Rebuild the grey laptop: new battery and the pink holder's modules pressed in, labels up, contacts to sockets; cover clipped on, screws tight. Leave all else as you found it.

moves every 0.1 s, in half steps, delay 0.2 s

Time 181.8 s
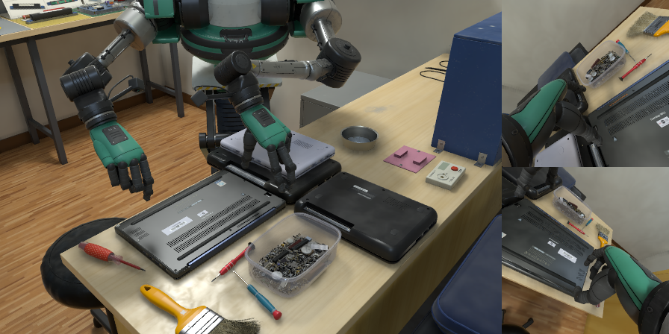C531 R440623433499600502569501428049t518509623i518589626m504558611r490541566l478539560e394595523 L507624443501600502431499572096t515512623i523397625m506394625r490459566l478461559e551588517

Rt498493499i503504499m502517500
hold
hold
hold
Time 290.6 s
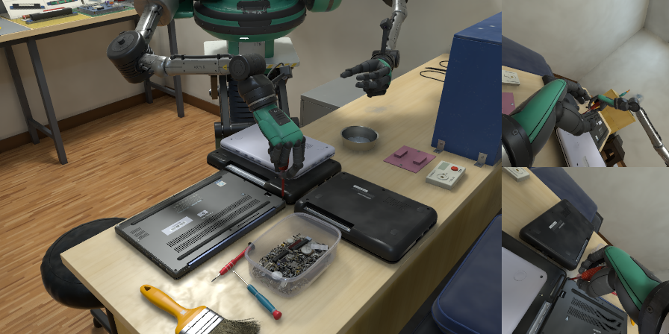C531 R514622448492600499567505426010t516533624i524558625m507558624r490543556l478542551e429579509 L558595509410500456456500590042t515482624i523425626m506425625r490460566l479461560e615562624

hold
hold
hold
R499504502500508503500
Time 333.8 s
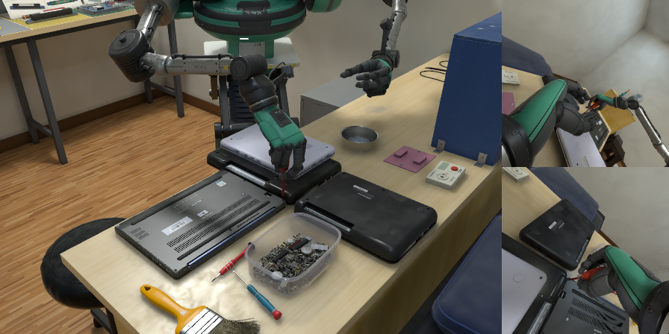C531 R515622447491600503566508426009t515533624i524557625m506558625r490543556l478542551e431578508 L558594509410500456456500590042t515482624i523425626m506425625r490460566l479461560e615562624

hold
hold
R499506502502502501500
R499506502502516501500
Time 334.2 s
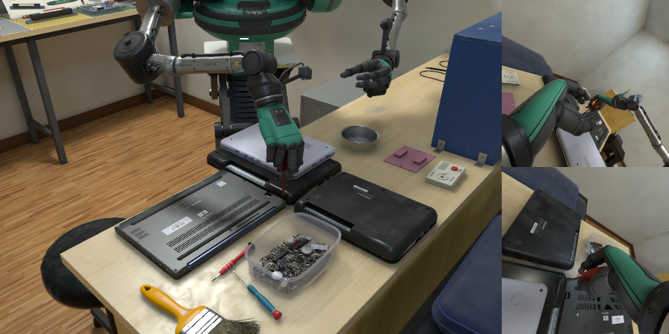C531 R515622447492600504546508412009t515533624i524557625m506558624r490543556l478542551e433579508 L558594509410500456456500590042t515482624i523425626m506425625r490460566l479461560e615562624

R500506500502534501500
R498504499502552501500
R497506500502568501500
R497506500500586503500
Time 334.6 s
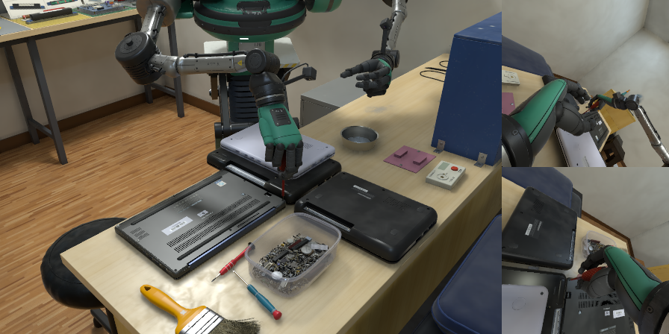C531 R515622447493600506535508407009t515533624i524557625m506558625r490543556l478542551e435580508 L558594509410500456456500590042t515482624i523425626m506425625r490460566l479461560e615562624

R497506500500598503500
R497504500500602503500
R499504502502600501500
R499504502500586503500
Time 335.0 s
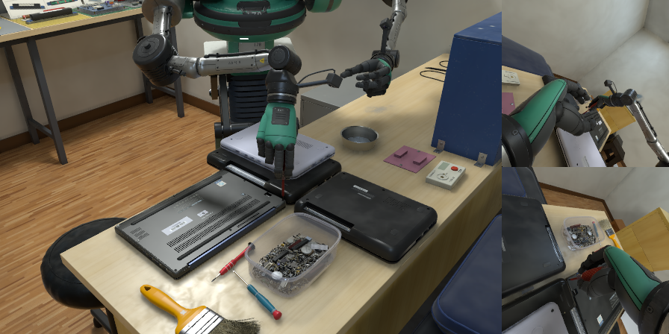C531 R514622447497600509478508403009t515533624i524557625m506558625r490543556l478542551e446581508 L558594509410500456456500590042t515482624i523425626m506425625r490460566l479461560e615562624

R497506503500566503500
R499506502500540503500
hold
R499506502t502515495i498494497
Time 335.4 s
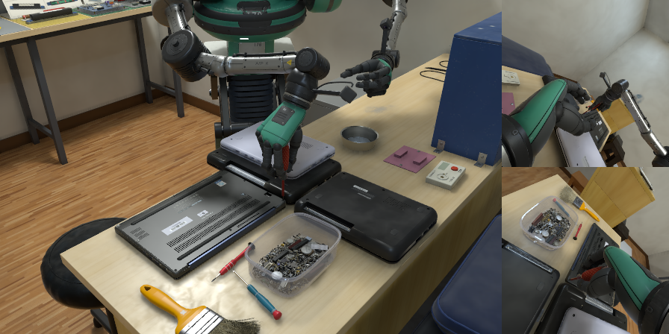C531 R514622447502600509426508434009t515533624i524557625m506558624r490543556l478542551e463579510 L558594509410500456456500590042t515482624i523425626m506425625r490460566l479461560e615562624

hold
R499504502
R499498502e497492497
R500490500503494500500e489486491
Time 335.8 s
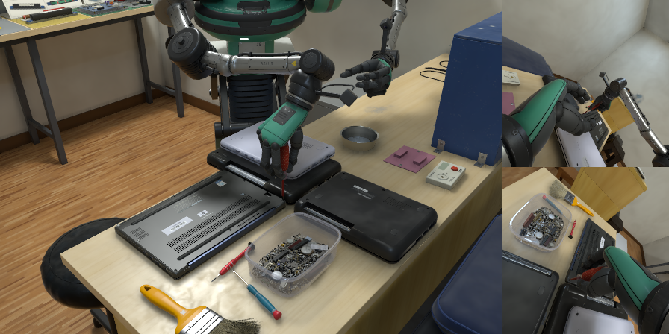C531 R514622447502600509421507439009t516533624i523557625m506557624r490543556l478542551e465578510 L558594509410500456456500590042t515482624i523425626m506425625r490460566l479461560e615562624

R502490501500460500500e456496488
R502494501500418500500e419510486
R500498503500396500500
R500500503501390498500
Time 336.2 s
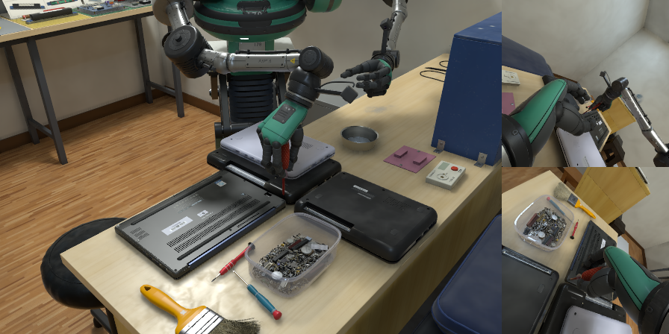C531 R515621447501600509428507430010t516533624i523558625m506558625r490543556l478542551e461577508 L558595508410500456456500590042t515482624i523425626m506425625r490460566l479461560e615562624

R503500503500390497500
R503500503500390497500
R502498504500390497500
R500496503500390497500
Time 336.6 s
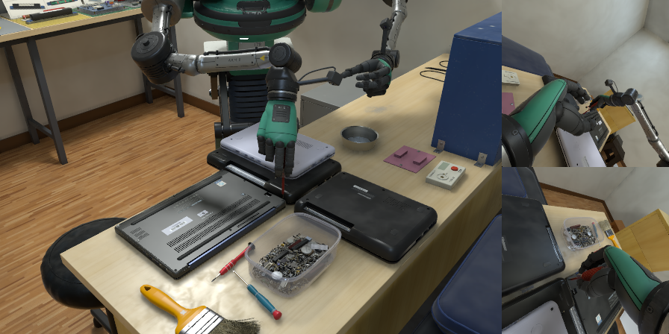C531 R515621448495600508497508400010t516533624i523558625m506558624r490543556l478542551e442579508 L558594508410500456456500590042t515482624i523425626m506425625r490460566l479461560e615562624

R499498502500390497500t500515495m500493497
R498498499500390497500
R500496497500390497500
R500496497501390496500
